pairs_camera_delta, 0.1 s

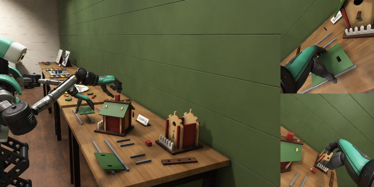R -129 -3 1245, 44 76 48, 71 -62 32, 25, tips 15 27 125, 24 67 126, 7 67 125, -10 40 66, -21 39 59. L -387 120 1670, 2 97 24, -90 12 -41, 96, tips 15 11 123, 21 -106 124, 4 -103 125, -13 -104 122, -28 -99 105. Base. Camera 576, 2 -97 -23

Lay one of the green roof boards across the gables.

R: position x=+0 y=+0 z=+0 grip=+1 thumb thumb_x=+0 thumb_y=+0 thumb_z=+0 middle middle_x=+0 middle_y=+0 middle_z=+0 ring ring_x=+0 ring_y=+0 ring_z=+0 little little_x=+0 little_y=+0 little_z=-1 | L: position x=+2 y=-52 z=+0 rotation rx=+0.0 ry=+0.0 rz=+0.1 grip=-10 thumb thumb_x=-2 thumb_y=-11 thumb_z=+3 index index_x=+0 index_y=+4 index_z=+2 middle middle_x=+0 middle_y=+3 middle_z=+0 ring ring_x=+0 ring_y=+2 ring_z=+0 little little_x=+0 little_y=+0 little_z=+0 | base forward=+0 left=+0 turn_left=+0.0
